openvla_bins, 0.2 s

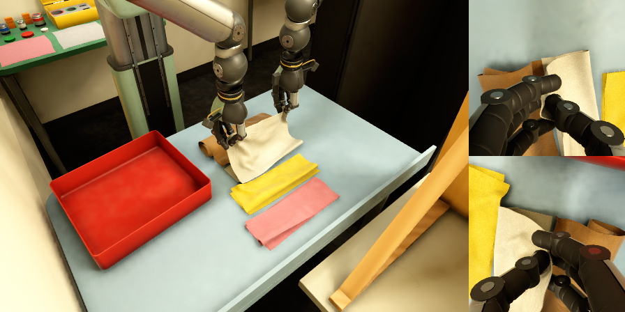R -13 -45 887, -2 68 73, -83 -42 37, 0, tips 0 -6 145, 23 -4 145, 0 9 149, -23 -4 145. L 158 -151 985, 3 66 75, 42 68 -61, 0, tips 0 7 145, 23 4 144, 0 -9 150, -23 4 144. Base. Camera 714, -2 -71 -70

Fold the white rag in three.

125 128 133 130 127 129 0 128 128 128 128 128 128 128 128 128 128 128 128 126 128 133 130 127 129 0 128 128 128 128 128 128 128 128 128 128 128 128 128 128 128
